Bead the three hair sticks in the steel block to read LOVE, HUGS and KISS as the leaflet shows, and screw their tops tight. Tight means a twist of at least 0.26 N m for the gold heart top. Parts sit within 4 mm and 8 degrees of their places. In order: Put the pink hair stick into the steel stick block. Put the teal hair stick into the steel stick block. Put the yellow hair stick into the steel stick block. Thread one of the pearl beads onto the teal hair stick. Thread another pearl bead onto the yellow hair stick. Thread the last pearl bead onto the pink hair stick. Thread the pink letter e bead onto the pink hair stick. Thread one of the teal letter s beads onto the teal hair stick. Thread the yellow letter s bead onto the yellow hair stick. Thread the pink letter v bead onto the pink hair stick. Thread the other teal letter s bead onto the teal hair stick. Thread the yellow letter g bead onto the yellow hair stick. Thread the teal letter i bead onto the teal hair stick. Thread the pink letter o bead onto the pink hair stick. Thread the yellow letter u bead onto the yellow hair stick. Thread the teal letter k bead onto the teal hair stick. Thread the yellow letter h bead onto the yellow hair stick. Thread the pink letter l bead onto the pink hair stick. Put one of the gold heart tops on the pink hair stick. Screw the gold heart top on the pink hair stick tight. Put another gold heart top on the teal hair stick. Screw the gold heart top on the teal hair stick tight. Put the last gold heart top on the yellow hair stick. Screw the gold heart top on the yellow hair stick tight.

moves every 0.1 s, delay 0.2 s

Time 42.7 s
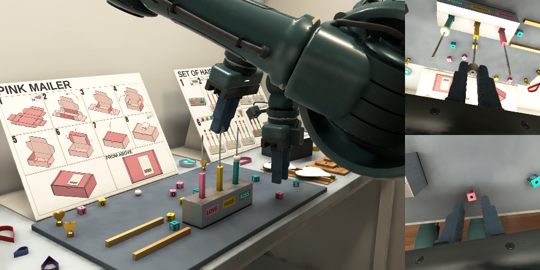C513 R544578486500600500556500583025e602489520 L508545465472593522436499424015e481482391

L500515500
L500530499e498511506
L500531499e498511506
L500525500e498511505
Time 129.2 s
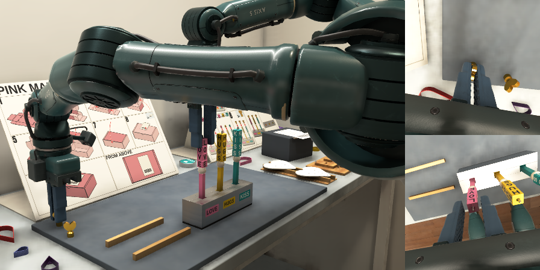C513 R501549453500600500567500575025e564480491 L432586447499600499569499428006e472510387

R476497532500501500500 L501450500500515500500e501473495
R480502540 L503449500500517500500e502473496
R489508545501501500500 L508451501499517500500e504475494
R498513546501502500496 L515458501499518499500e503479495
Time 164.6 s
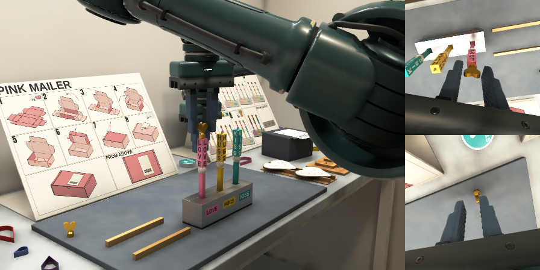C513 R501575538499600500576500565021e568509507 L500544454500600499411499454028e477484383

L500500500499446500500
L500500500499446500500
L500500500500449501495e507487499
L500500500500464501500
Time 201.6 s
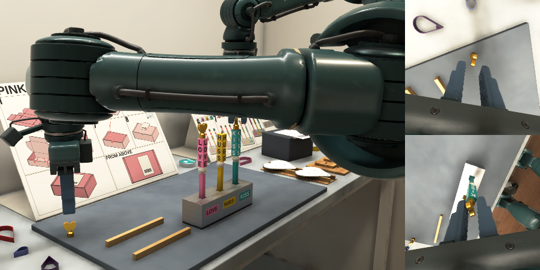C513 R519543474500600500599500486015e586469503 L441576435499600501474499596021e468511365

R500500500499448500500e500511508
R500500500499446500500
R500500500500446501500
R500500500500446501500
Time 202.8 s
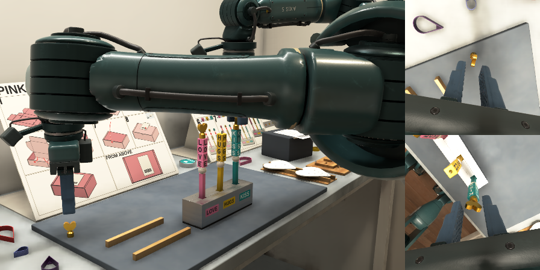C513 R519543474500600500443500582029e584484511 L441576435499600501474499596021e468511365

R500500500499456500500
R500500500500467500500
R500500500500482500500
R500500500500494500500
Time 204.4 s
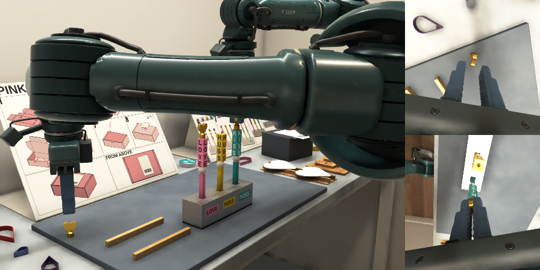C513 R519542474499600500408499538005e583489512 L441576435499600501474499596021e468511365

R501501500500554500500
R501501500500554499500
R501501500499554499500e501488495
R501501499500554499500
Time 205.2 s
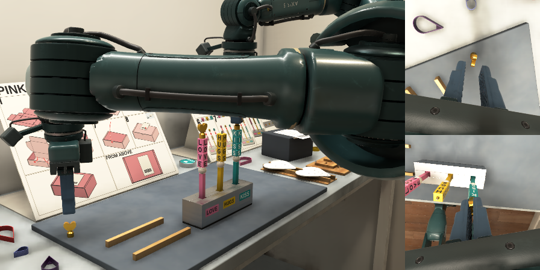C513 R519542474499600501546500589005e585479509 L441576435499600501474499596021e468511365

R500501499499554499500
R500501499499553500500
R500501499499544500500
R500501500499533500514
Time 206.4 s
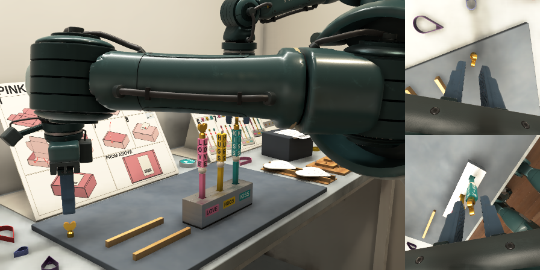C513 R519543474500600500599500510028e585471504 L441576435499600501474499596021e468511365

R500500500499445500500
R500500499499446500500
R500500500500446500500
R500500500500446500500e499509505
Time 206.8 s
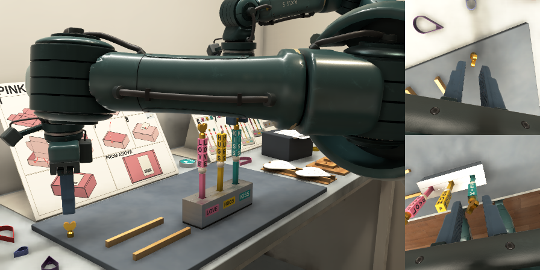C513 R519543474500600499560500580029e585477508 L441576435499600501474499596021e468511365

R500500500500446501500
R500500500500446501500
R500500500500446500500
R500500500500446500500
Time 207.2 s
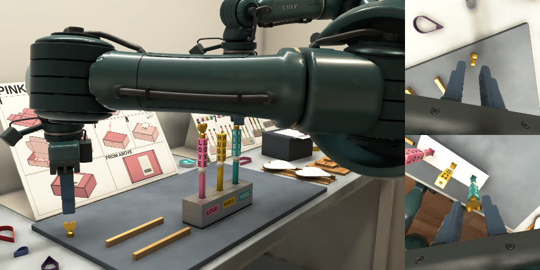C513 R519543474499600500481500598029e584482510 L441576435499600501474499596021e468511365

R500500499500446500500e498508502
R500500500500448500494
R499500500500456500500
R500500500500467500500
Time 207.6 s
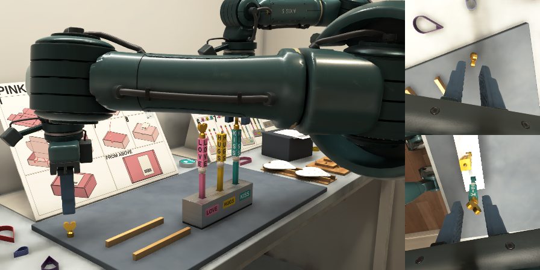C513 R519543474499600500415500553029e583487512 L441576435499600501474499596021e468511365

R500500500500482500500
hold
hold
R500500500500500500477
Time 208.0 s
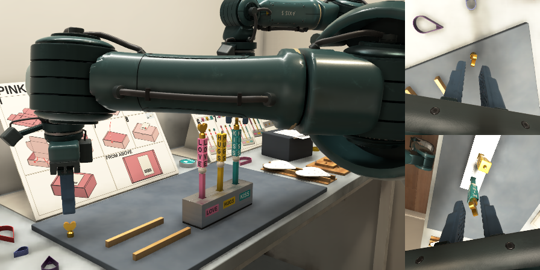C513 R519543474500600500401500514023e583490513 L441576435499600501474499596021e468511365

hold
hold
hold
hold
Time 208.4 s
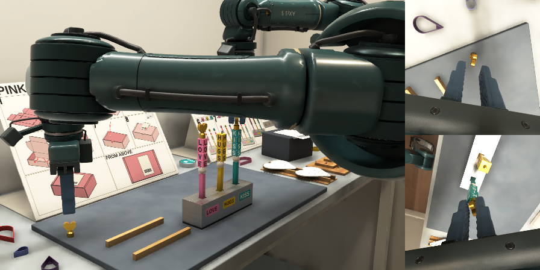C513 R519543474500600500401500514007e583490513 L441576435499600501474499596021e468511365

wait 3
R500500500500523500500
R500500500500546500500e501490497
R500500499500554500500
R501500500500554499500
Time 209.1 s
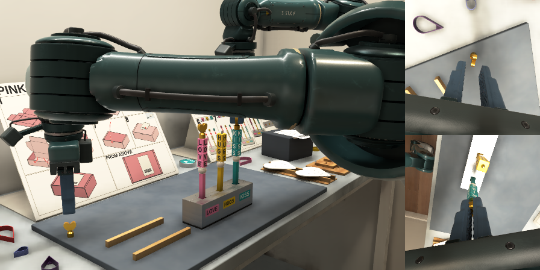C513 R519543474499600500404499528005e583489513 L441576435499600501474499596021e468511365

R501500500500554499500
R500500500500554499500e502488495
R501500500500554499500
R501500500500554499500
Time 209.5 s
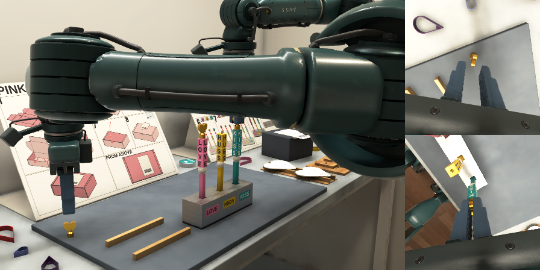C513 R519543474499600500456500590005e584485511 L441576435499600501474499596021e468511365

R501500499500554499500
R501500499500554499500e501487493
R501500499499554499500
R501500499499554499500
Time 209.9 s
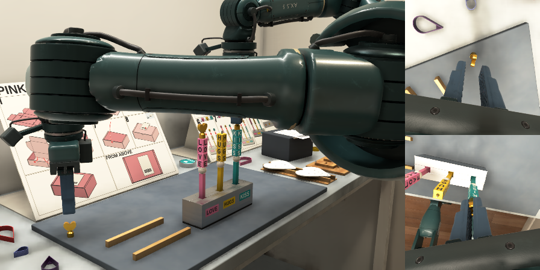C513 R518543474499600500536500593005e585480509 L441576435499600501474499596021e468511365

R501501499499555499500
R501501499499553499500e500486491
R501501499499545499500
R500501499499534499514
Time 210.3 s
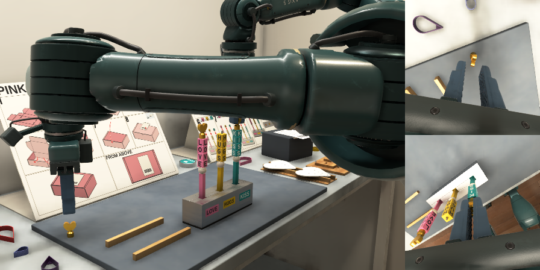C513 R519543475499600501593501536005e585474506 L441576435499600501474499596021e468511365

R500501498499519500510
R500500499
hold
R500500500500496500514
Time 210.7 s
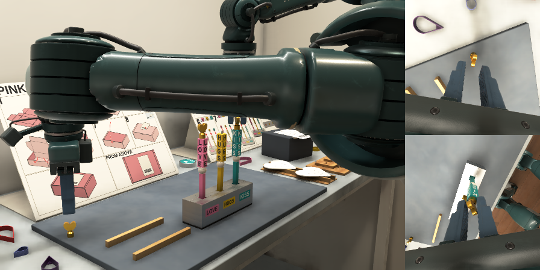C513 R519543474499600500599501486015e585470503 L441576435499600501474499596021e468511365

R500500500500477500500
R500500500500456499500
R500500500500448500500
R499500500499446500500
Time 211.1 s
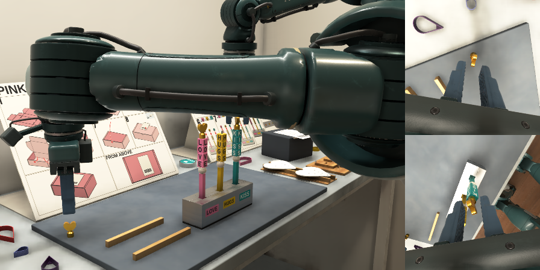C513 R519543474499600500600501501028e585471504 L441576435499600501474499596021e468511365

R500500500500446500500e499511506
R500500500500446500500
R500500500500446500500
R500500500500446500500
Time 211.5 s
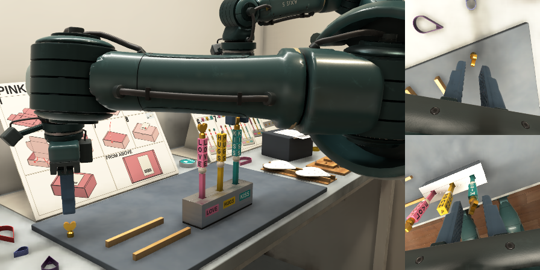C513 R519543474500600500568500573029e585477508 L441576435499600501474499596021e468511365

R500500500499446500500
R500500500499446500500e499509504
R500500500500446501500
R500500499500446501500
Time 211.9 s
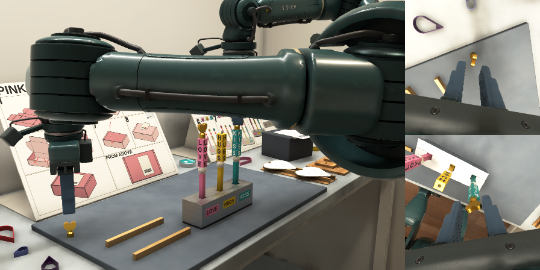C513 R519543474500600500492500600029e584483510 L441576435499600501474499596021e468511365

R500501500500446500500
R499500500500448500494
R500500500500456500500e498505501
R500500500500467500500
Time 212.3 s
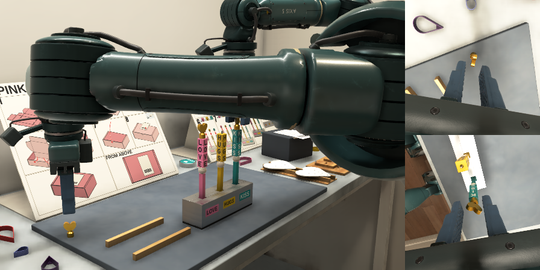C513 R519543474500600500421500561029e583487512 L441576435499600501474499596021e468511365

R500500500500482500500
hold
hold
R500500500500500500477
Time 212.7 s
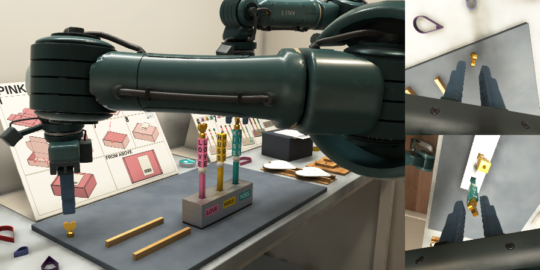C513 R519543474500600500401500515023e583489513 L441576435499600501474499596021e468511365

hold
hold
hold
hold
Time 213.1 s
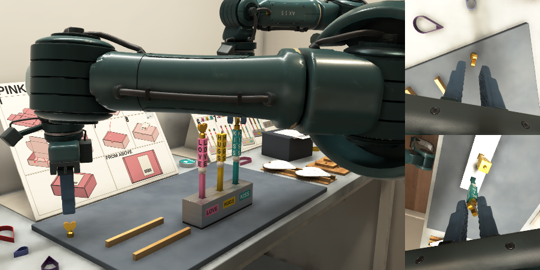C513 R519543474500600500401500514011e583489513 L441576435499600501474499596021e468511365

hold
hold
hold
R500500500500522500500
R500500500500543500500
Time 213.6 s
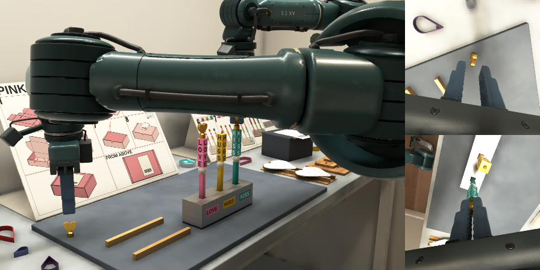C513 R519543474500600500401500514005e583490513 L441576435499600501474499596021e468511365

R501500500500549500500
R501500500500548499500e502490497
R501500500500542499500
R501500500500534499500
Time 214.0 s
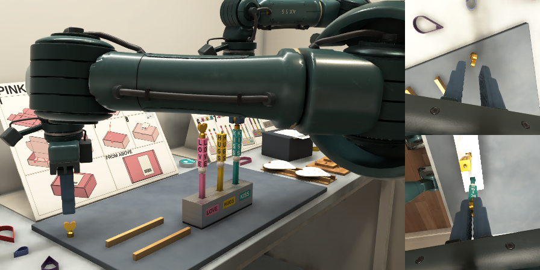C513 R518543474499600500425499566005e583488512 L441576435499600501474499596021e468511365

R501500500500520499500
hold
hold
R502500499500490500500 L500510501499500500500
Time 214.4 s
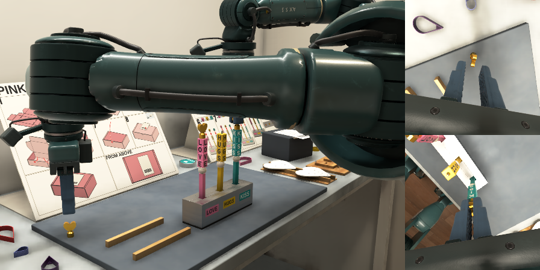C513 R518543474499600500457500590005e584485511 L441576435499600501474499596021e468511365

R502500499500479500500 L499519502499499500500
R501500499499476499500 L500520502
R500500500499479499500 L500516500
R500500500500485499500 L500512500
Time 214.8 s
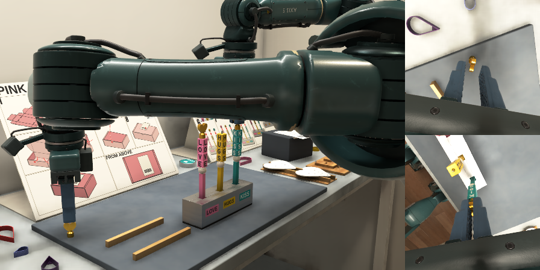C513 R519543474499600500440499580005e584486512 L441582435499600500473500596021e468513366

R501500500500492499500 L500508500
R501500500500497500500
hold
hold
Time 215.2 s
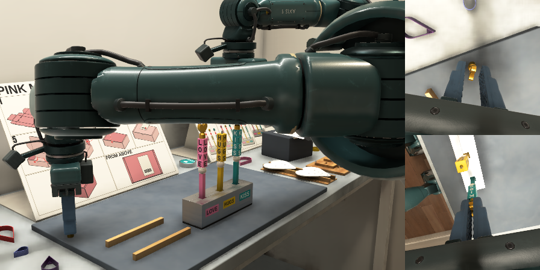C513 R519543474499600500426500567005e583487512 L441586435499600500473500596021e468516367

R500500499500500499520 L500500500500500500479
hold
R500500500
hold
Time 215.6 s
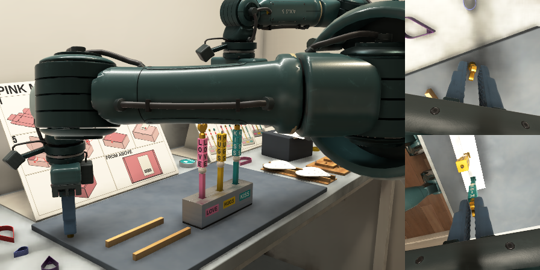C513 R519543474500600500426500567013e583487512 L441586435499600500473500596013e468516367

hold
hold
R508498511e512497505 L500482500500494500500e500489500
R515495524 L501465500500488500500e499481499
R517493534 L504458502500485500500e500480499
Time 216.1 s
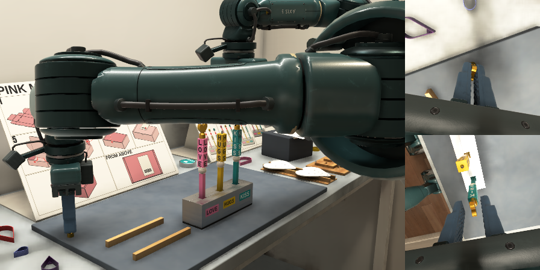C513 R519543474500600500426500567025e583487512 L441586435499600500473500596006e468516367

R514494541 L507461503499483499500
R511495545 L510466504499482499500
R509494545 L513471505500482500500
R509495545 L516477506500482500500
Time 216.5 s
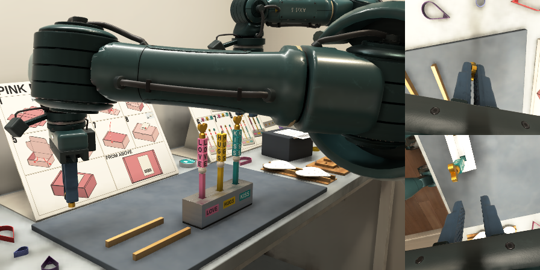C513 R525541488500600500426500567025e594488517 L443570436500600499452500588006e468508366

R508496545 L517480507500482499500
R507496541 L519482508499482499500
R506496535 L521484508499482500500
R503498521 L521486508500482500500e502489505
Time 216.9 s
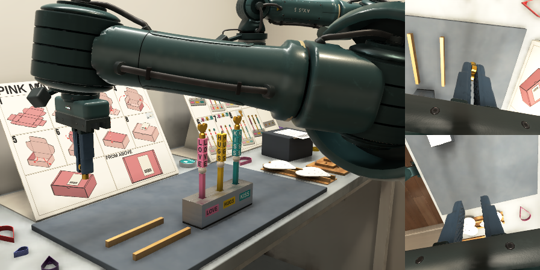C513 R529538508500600500426500567025e603490521 L449559439500600500430500571006e469503366

L520486509500482500500
L521486508500482500500
L522485508500482500500
L521485508500482499500
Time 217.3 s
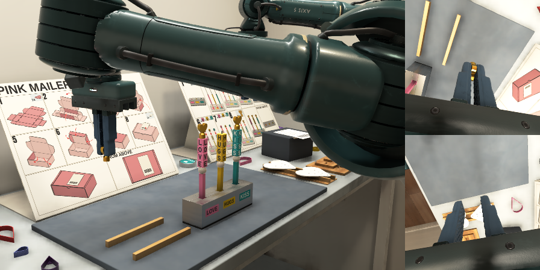C513 R531537518500600500426500567025e605491522 L458552443499600499413500549006e469498369

L520486509500482499500
L521487509500482500500
L521487509499482500500e505488509
L521487509499482500500e506487510
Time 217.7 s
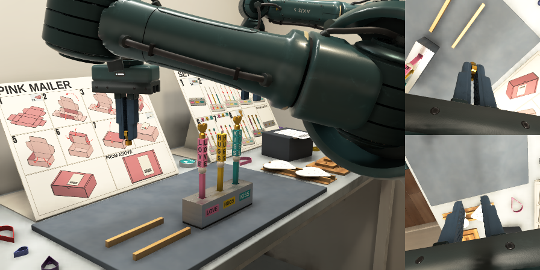C513 R531537518500600500426500567025e605491522 L467546446500600500403500526006e471495372

L522489509500482500500e505490510
L522491509500482499500e505491510
L522492509500482499500
L523494509500482500500
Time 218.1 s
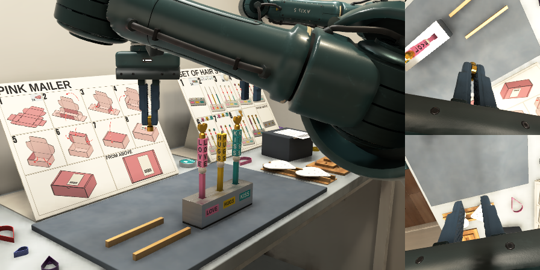C513 R531537518500600500426500567025e605491522 L477540451499600499400499495006e473490376

L524495510500482500500
L524496510500482500500
L524498510500482500500
L524499510500482500500
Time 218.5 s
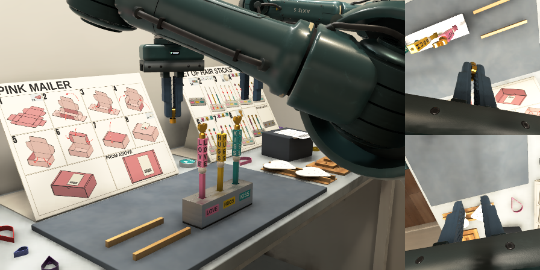C513 R531537518500600500426500567025e605491522 L486537455500600499404500471006e475486381

L524500510500482500500
L524501510500482500500
L524502510500483500500e510492514
L522504509500485499500e510492513
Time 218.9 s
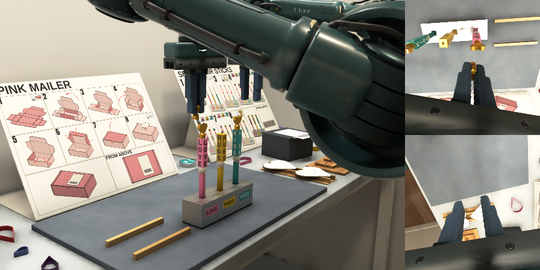C513 R531537518500600500426500567025e605491522 L498536460499600499418499442006e479483387

L517505507500487500500e507496511
L509504504500492500500
L503502501
hold
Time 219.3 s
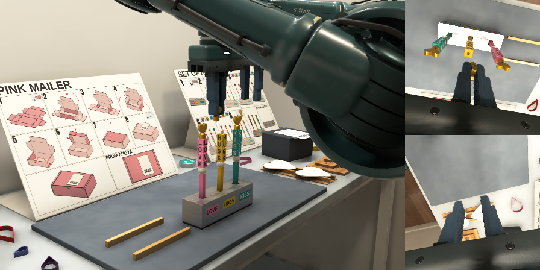C513 R531537518500600500426500567025e605491522 L508538464499600499434499425006e483481393

hold
L503505499
L505510499
L503510500
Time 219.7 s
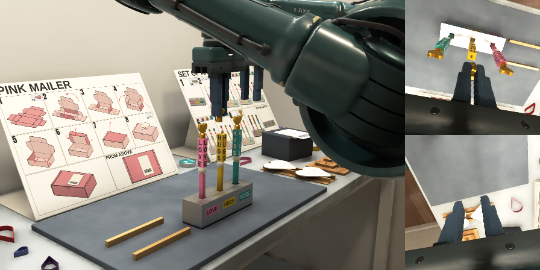C513 R531537518500600500426500567025e605491522 L509538464500600500436499423006e483481394

L501507500
L500505500
L499504500
L500503500
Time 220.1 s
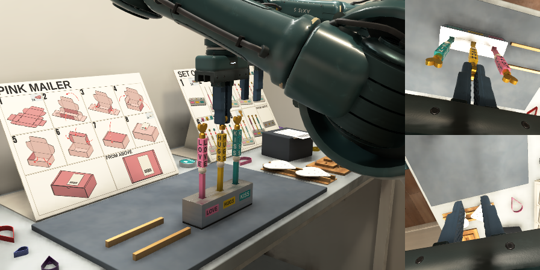C513 R531537518500600500426500567025e605491522 L510542464500600499436499424006e482482394

L500503500
hold
hold
L499502499
L498502499500503499500
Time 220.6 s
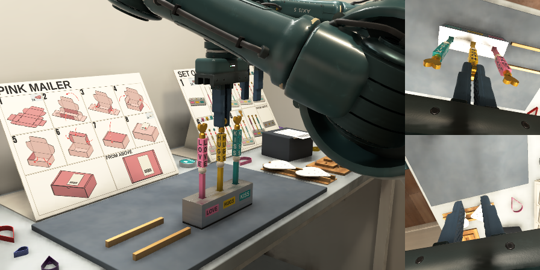C513 R531537518500600500426500567025e605491522 L510543464499600500436499424006e482483395

L498502499500519499500
L499502500500537500500e498507501
L499502500500545500500
L500502500500546500500
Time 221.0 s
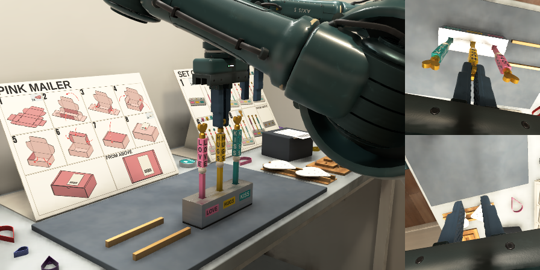C513 R531537518500600500426500567025e605491522 L509543464500600500427500432006e481484394

L500502500500546500500e497507501
L500502500501547500500
L500502500501547500500
L499502500500546500500e498508501
